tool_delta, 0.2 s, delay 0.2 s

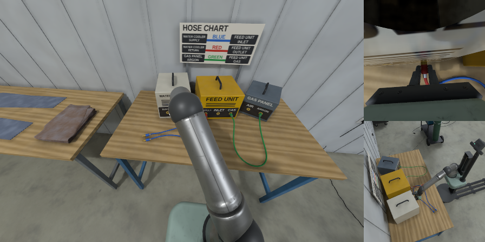R -8 608 680, -2 90 43, 100 0 5, 18. Camera 1516, 0 71 70, 100 0 0

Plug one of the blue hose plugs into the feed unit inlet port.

R498501499500500500511
